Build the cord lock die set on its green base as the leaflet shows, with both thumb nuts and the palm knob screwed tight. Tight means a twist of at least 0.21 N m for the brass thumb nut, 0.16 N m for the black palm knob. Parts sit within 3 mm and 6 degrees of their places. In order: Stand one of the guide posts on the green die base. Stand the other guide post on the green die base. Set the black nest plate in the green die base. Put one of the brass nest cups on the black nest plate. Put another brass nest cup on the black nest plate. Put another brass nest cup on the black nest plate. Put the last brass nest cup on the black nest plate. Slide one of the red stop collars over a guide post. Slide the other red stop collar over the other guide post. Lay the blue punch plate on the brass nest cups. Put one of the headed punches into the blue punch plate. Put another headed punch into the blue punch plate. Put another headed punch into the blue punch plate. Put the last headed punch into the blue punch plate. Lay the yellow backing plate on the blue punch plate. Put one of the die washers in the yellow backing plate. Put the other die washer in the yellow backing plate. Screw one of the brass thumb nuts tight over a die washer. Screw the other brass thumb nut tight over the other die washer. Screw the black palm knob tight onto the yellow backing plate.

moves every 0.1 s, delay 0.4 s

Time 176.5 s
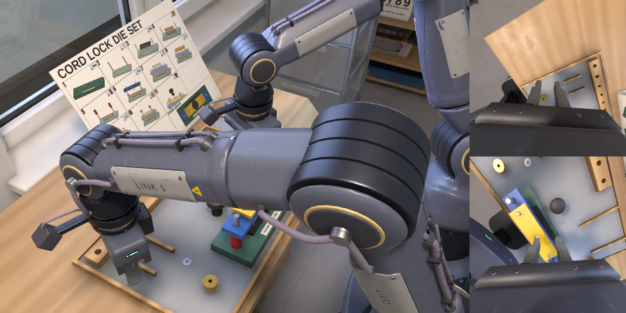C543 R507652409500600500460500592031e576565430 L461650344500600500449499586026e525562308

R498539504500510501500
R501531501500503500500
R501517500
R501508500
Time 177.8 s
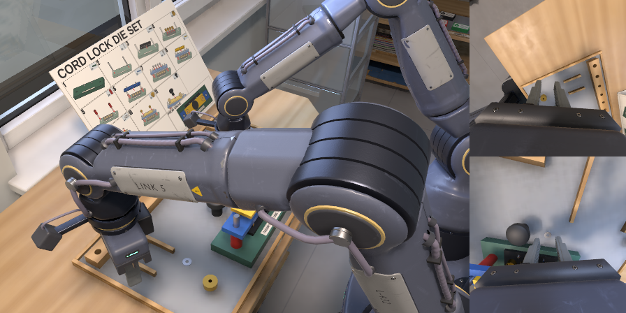C543 R500677417500600500523500597031e563572429 L461650344500600500449499586026e526562308

hold
hold
hold
R501500500500500500495
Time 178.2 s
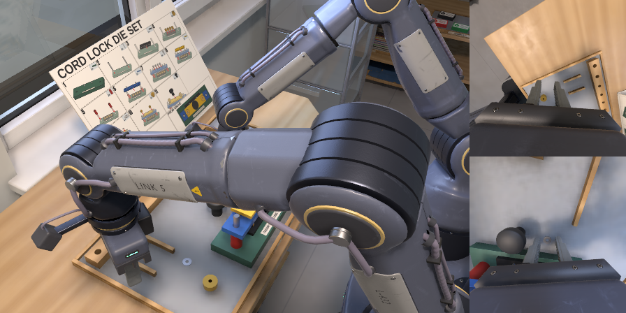C543 R500684417500600500523500597031e559575429 L461650344500600500449499586026e525562308

hold
hold
R501500500500500501495
hold
R501500500500500500495
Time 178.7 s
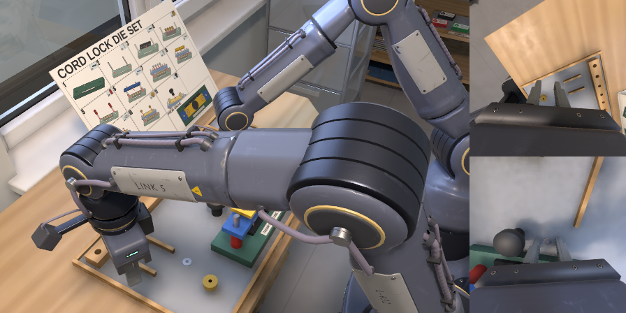C543 R500685417500600500523500597030e559575429 L461650344500600500449499586026e526562308

hold
R501500499500500500495
hold
R501500500500500500495
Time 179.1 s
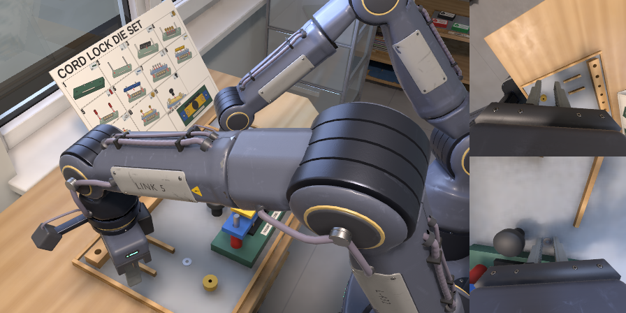C543 R500685417500600500523500597017e559575429 L461650344500600500449499586026e525562308

R501502501500500500497
R501502501
R501503501500500500497
hold
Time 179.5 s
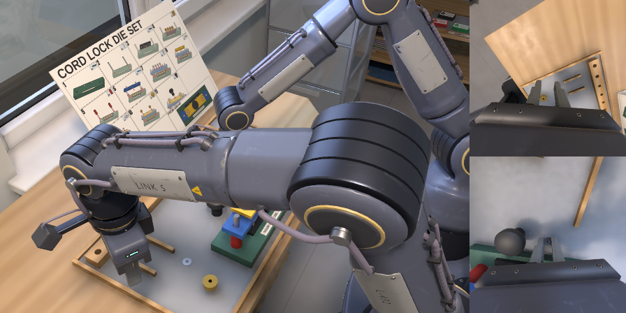C543 R500684417500600500523500597012e559575428 L461650344500600501449499586026e525562308

hold
R502502501500500500497
hold
R502500500500500500531
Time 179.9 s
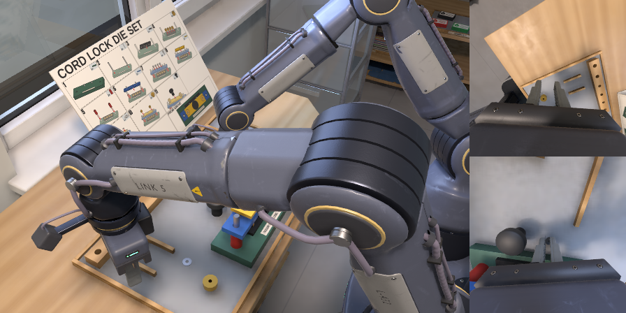C543 R500684417500600500523500597008e559575428 L461650344500600501449499586026e525562308

R502498500
R501497500
hold
R501497500
R501495500
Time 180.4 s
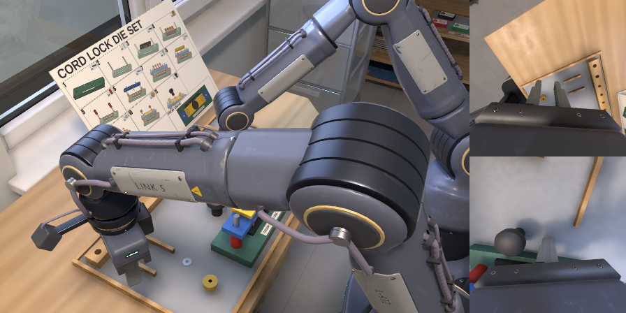C543 R500684417500600500523500597000e559575428 L461650344500600500449499586026e525562308

R501489500
R501482500
R501481500
R501486501
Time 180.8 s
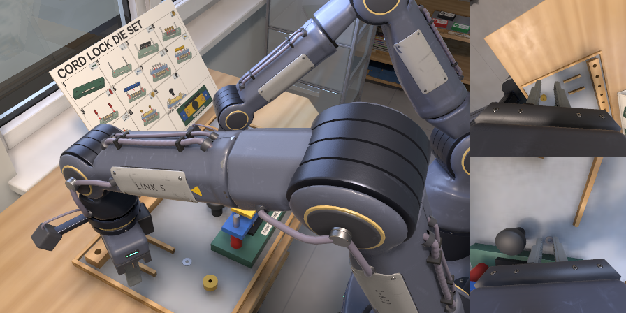C543 R500683417500600500523500597031e560574428 L461650344500600500449499586026e526562308

R501493501
hold
hold
hold
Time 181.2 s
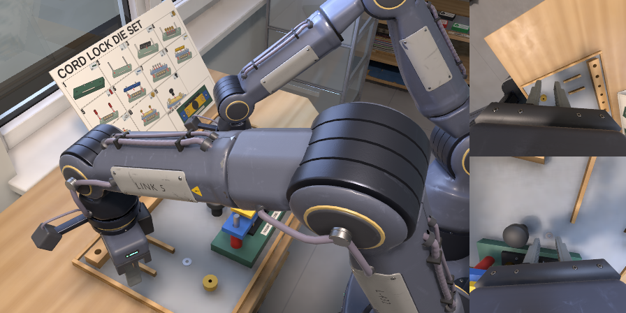C543 R500677417500600500523500597031e563572428 L461650344500600500449499586026e526562308

R501502500
R500506501
R500513502
R500518502
R501516502
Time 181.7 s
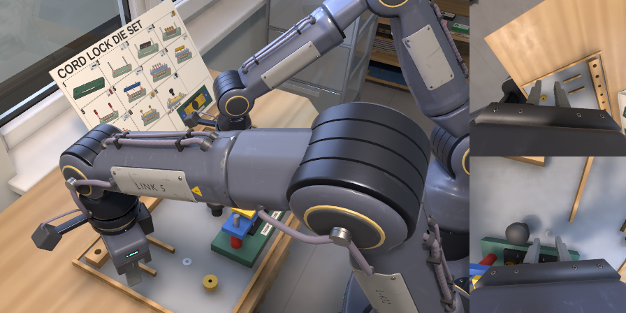C543 R500676417500600500523500597031e563572428 L461650344500600500449499586026e525562308

R501510501
R501506500
R501505500
hold
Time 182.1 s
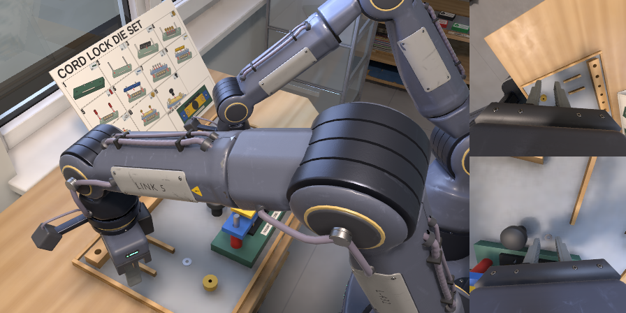C543 R500682418500600500523500597031e560574429 L461650344500600500449499586026e525562308

hold
R501500500500500500495
hold
hold
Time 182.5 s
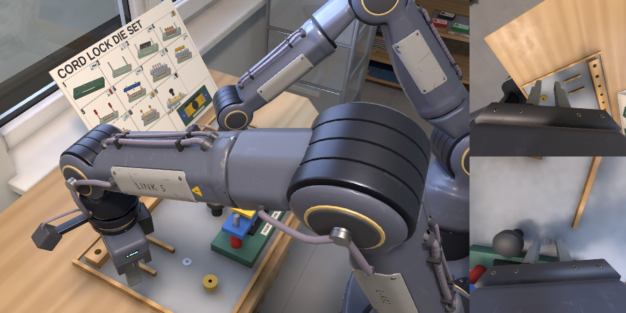C543 R500685418500600500523500597031e559575429 L461650344500600500449499586026e526562308

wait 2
R501500500500500500495
hold
R501500500500500500495
hold
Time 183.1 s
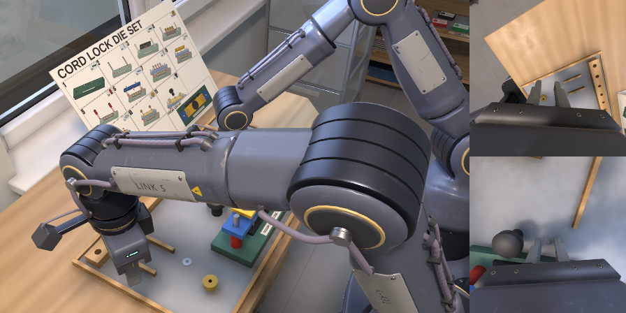C543 R500685418500600500523500597026e559575429 L461650344500600500449499586026e525562308

R501500500500500500495
hold
hold
hold
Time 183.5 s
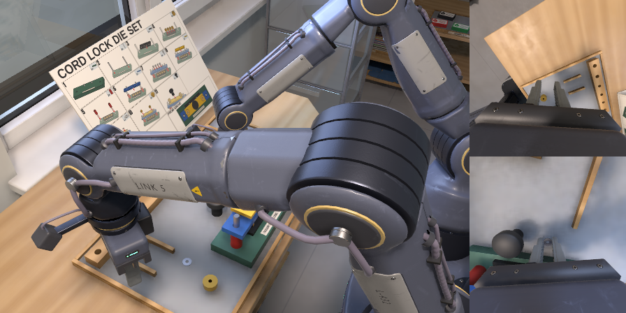C543 R500685418500600500523500597016e559575429 L461650344500600500449499586026e525562308

R501500500500500500504
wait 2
R501494500
R501485500
R501466500
R503450500500499501500
R512438499500493501500
R523437497500485500500
R537447495500474499500
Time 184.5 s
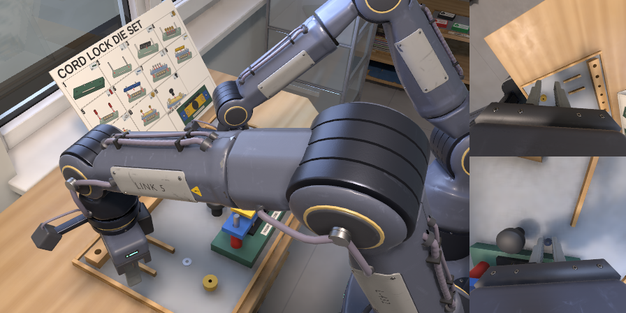C543 R500678418500600500523500597016e562573429 L461650344500600500449499586026e526562308

R546463495500468499500
R541485496500472499500
R528502497500481499500
R514511498500490499500
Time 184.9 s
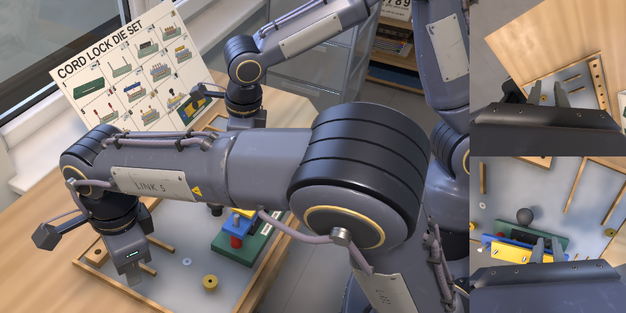C543 R509653417499600500502500600016e580563430 L461650344500600500449499586026e525562308

R506511499
hold
R501502500
hold
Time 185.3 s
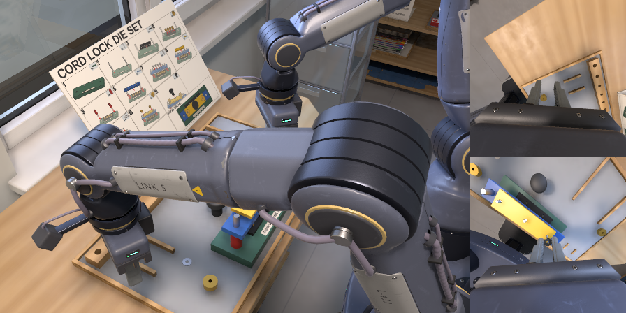C543 R521652415500600500472500596016e591561432 L461650344500600500449499586026e525563309

hold
R501504500
R501508500
R500510500
R500509500
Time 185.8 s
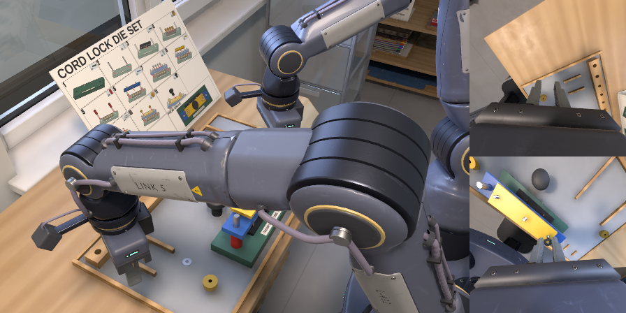C543 R521653415500600500472500596016e590561432 L461650344500600500449499586026e525562308

R501508500
R501506500
hold
R501501500
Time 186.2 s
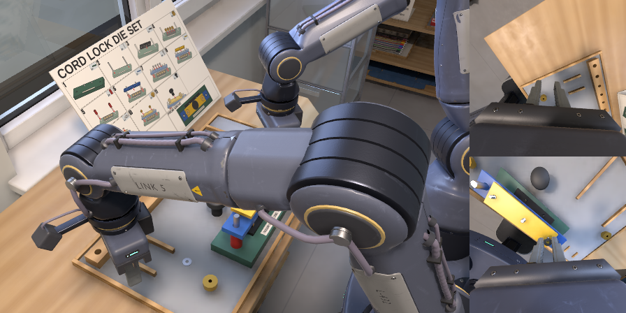C543 R521657415500600500472500596016e588561432 L461650344500600500449499586026e525562308

hold
hold
R501501500
R501502500
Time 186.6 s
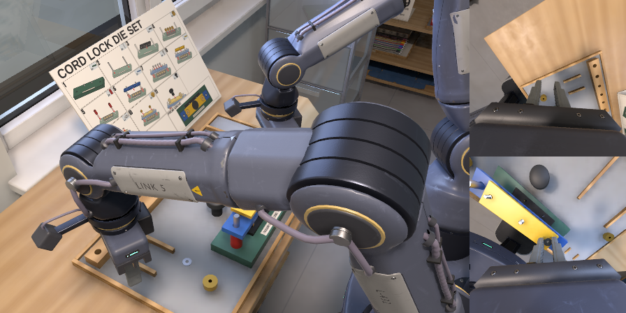C543 R521659415500600500472500596016e587562432 L461650344500600500449499586026e525562308

R501503500
R501502500500500500515
R501501500500500500512
hold
hold
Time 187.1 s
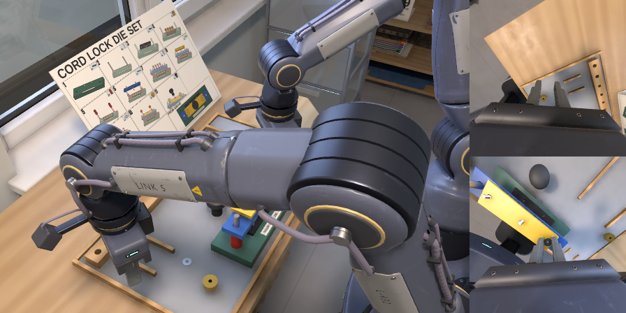C543 R521660415500600500472500596016e587562432 L461650344500600500449499586026e525562308

hold
hold
hold
hold
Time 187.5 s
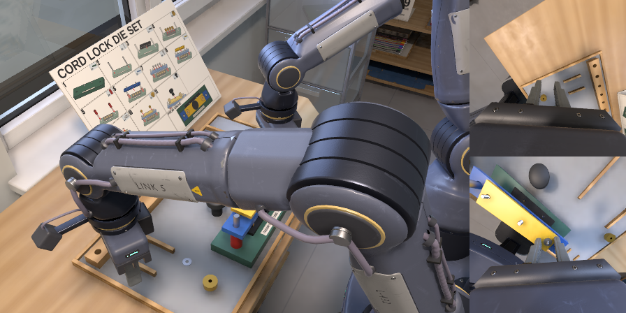C543 R521660415500600500472500596028e586562432 L461650344500600500449499586026e525562308

R501493500 L504500505500500500506
R501485501 L508503513
R501476503 L517511529
R502473508 L525521543
R503480523 L530534553
R504492538 L529542552
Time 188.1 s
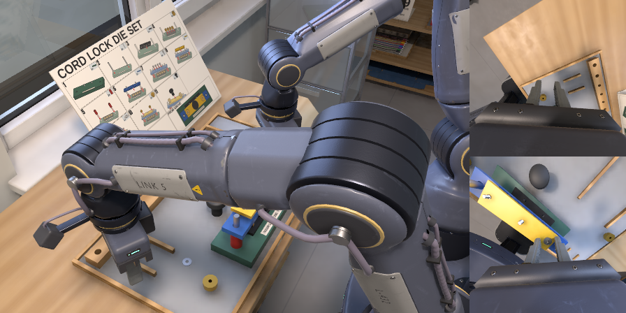C543 R521658415500600500472500596028e588561432 L462650347500600500449499586026e525562309

R505498552 L524543541
R506499559 L516537527
R506499561 L508524512
R506499561 L503512503
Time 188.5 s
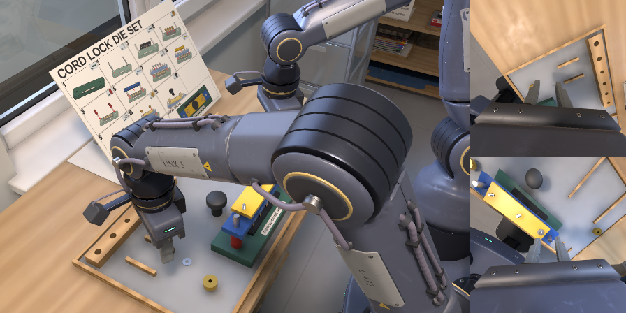C543 R522650424500600500472500596028e593561434 L473664367500600500449500586032e522564320

R506500561 L501504500
R506500562
R506500557
R506499548 L500499499
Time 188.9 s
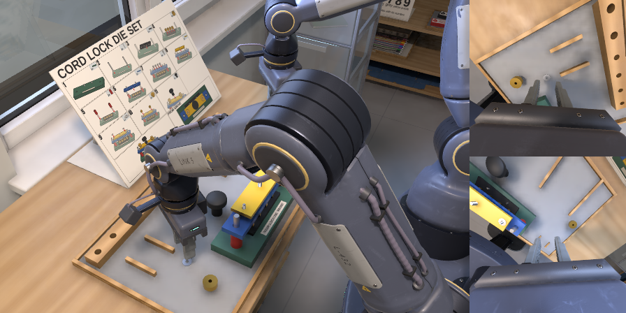C543 R524650450500600499472501596028e596562439 L478675374500600500449500586032e518567328

R504499534
R502499518
R501499507
hold
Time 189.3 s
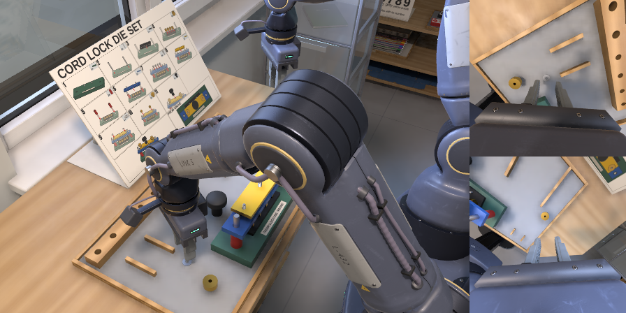C543 R526650475500600499472501596028e594566445 L478676374500600500449500586032e518567328

hold
hold
hold
hold
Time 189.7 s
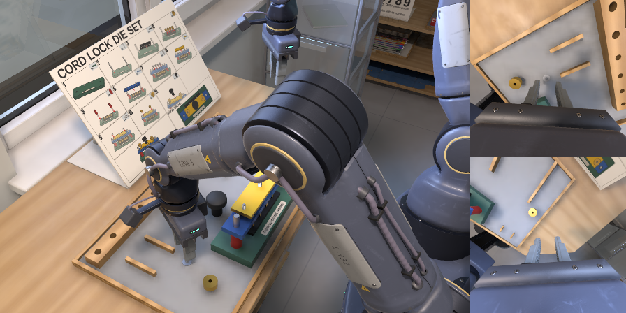C543 R526650480500600500472500596028e593567446 L478676374500600500449500586032e518567328

hold
R500499498
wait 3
L501503498
L501507498
L501515498
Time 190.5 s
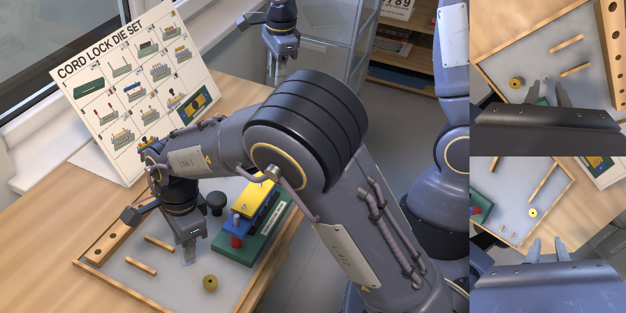C543 R526650479500600500472500596028e593566446 L478676374500600500449500586032e518567328

L501521498
L501519498
L501511499
L501504499
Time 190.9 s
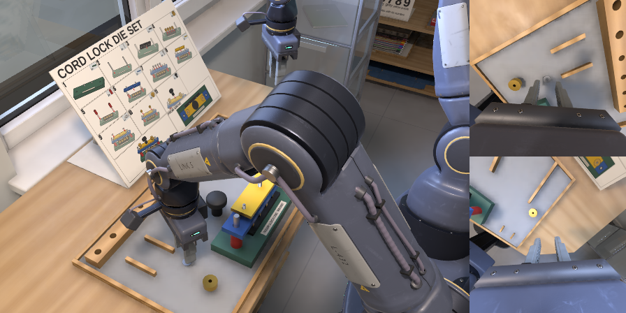C543 R526650479500600500472500596028e593566446 L478679374500600500449499586032e517568329

L501501499
L500500499500500500495
hold
hold
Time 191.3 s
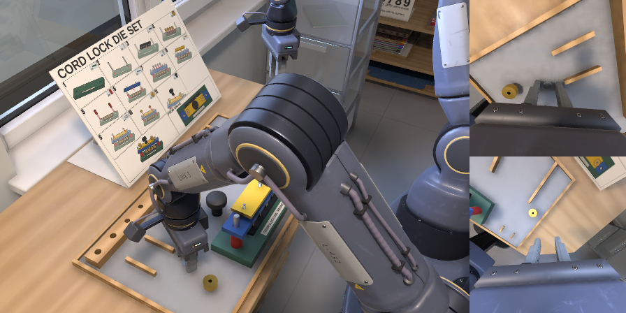C543 R526650479500600500472500596028e593566446 L478685373500600500449500586032e514570331

hold
L501500499500500500495
hold
L501500500500500500495
hold
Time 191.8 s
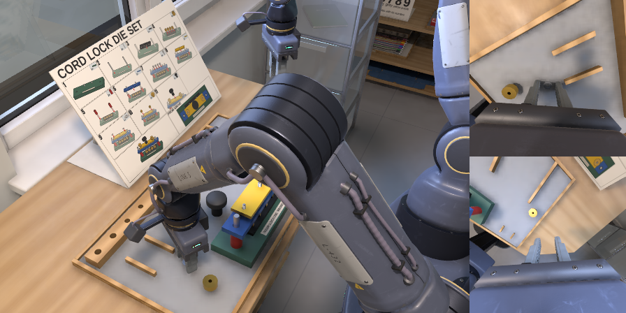C543 R526650479500600500472500596028e593567446 L478685373500600500449500586027e514570331

L501500500500500500495
hold
L501500499500500500495
hold
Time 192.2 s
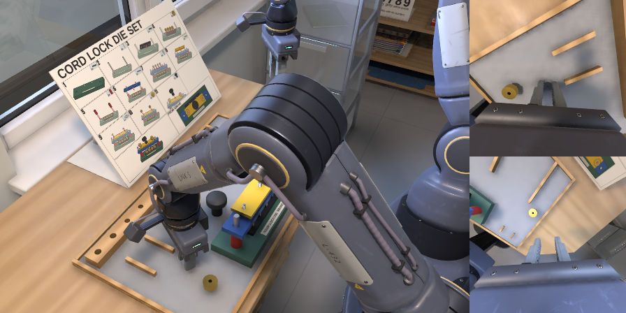C543 R526650479500600500472500596028e593567446 L478685373500600500449500586017e514570331

hold
L501494499
L501486500
L504467502
L510450504
L525439511
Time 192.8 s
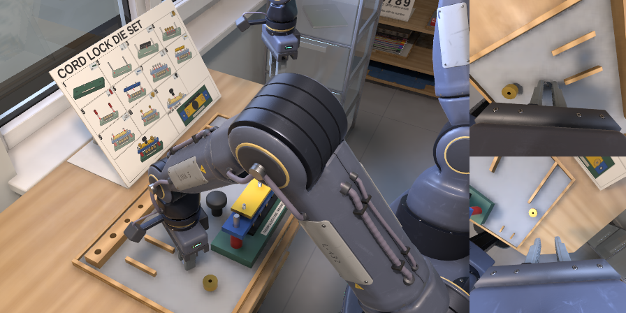C543 R526650479500600500472500596028e593567446 L478684373500600500449500586016e515570331

L540438518
L551447524500500500500
L552462524
L541484519
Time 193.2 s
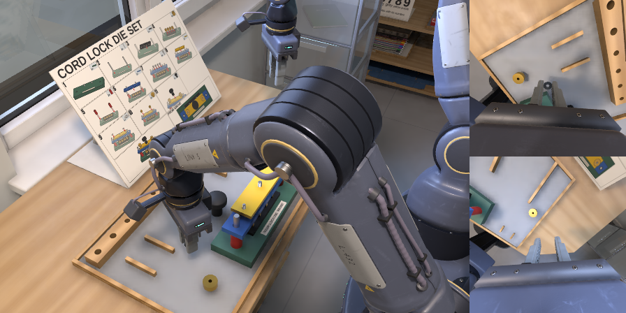C543 R526650479500600500472500596028e593566446 L483666376500600500449500586016e524563324

L527502512
L512511505
L504510501
R501499499 L501506499
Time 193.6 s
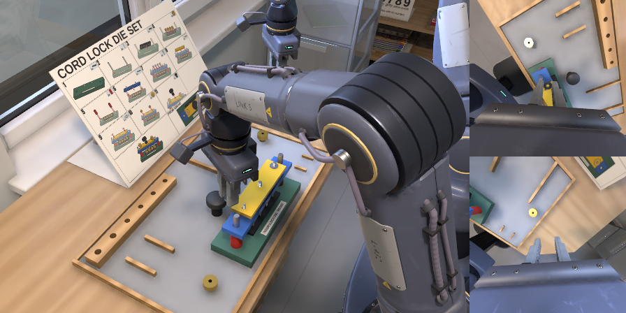C543 R526650479500600500472500596028e593567446 L502649385499600500449499586016e534558321

hold
hold
hold
L500504500
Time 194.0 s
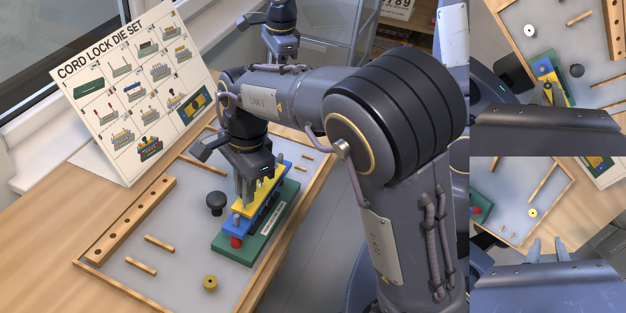C543 R526650479500600500472500596028e593567446 L505653387500600500449500586016e534559323

L499508500
L499510500500499500500
L500509499
L500508499
L500506499
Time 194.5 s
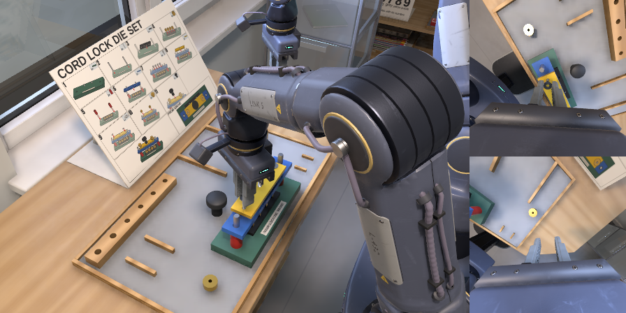C543 R526650479500600500472500596028e593567446 L505655387500600500449500586016e534559324

hold
hold
L501496499
L501487499500500500504
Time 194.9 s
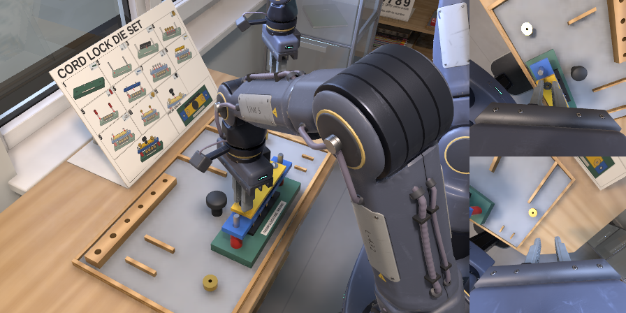C543 R526650479500600500472500596028e593566446 L505658387500600500448500585016e533559325

L501477499
L501473499
L501486500
L501502500
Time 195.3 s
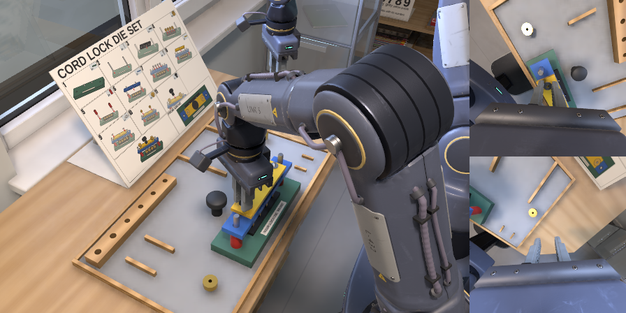C543 R526650480500600500472500596028e593567446 L505656387500600500448500585016e533559324

L501510499
L500509499
L500506499
hold
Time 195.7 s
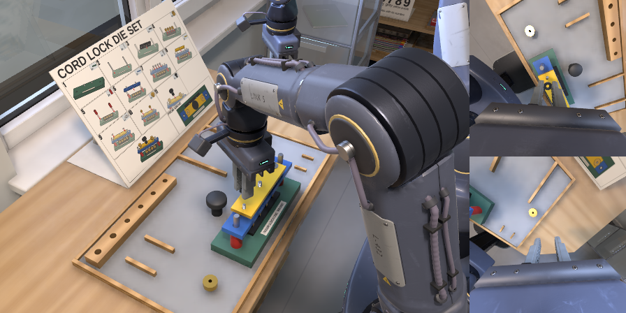C543 R526650479500600500472500596028e593567446 L505651387500600500448500585016e535559322

L501500499
hold
L501500499
L501503499500501500500
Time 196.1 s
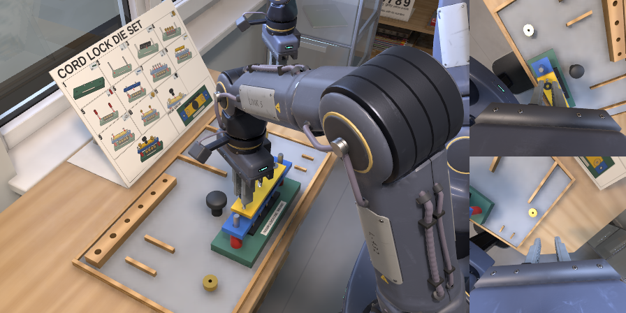C543 R526650479500600500472500596028e593567446 L505654387500600500448500585016e534559323

L501507499
L501509499
L500509499
L500507498
L500506499
L501503499
